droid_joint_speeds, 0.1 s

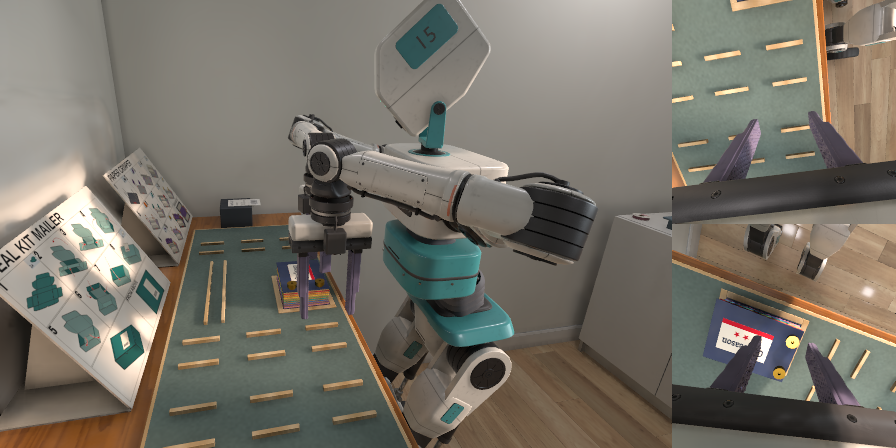R joints 110 0 -89 91 -70 90 77, 354 81 114, 0 0 -100, -24 97 0, 64. L joints 134 65 -117 115 -68 95 138, 380 310 133, 1 -1 -100, -100 -2 -1, 70. Torso joints 306. Base. Camera 503 885 505, -21 -91 -35, -98 21 3

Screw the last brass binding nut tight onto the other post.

[0.13, 0.57, 0.15, 0.41, 0.16, 0.19, -0.09, 0.43, 0.16, 0.32, 0.11, -0.35, -0.07, 0.50, -0.53, 0.45, 0.000, 0.000, 0.000, 0.00]
